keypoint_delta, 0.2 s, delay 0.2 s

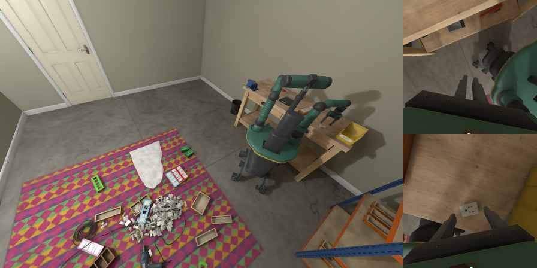R 1475 913 1132, 0 100 0, 90 0 -44, 76. L 903 832 1429, 0 100 0, -3 0 -100, 16. Base. Camera 1864, 5 72 69, 100 -7 0

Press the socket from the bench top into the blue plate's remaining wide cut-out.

R498519500 L500500500 B500500500
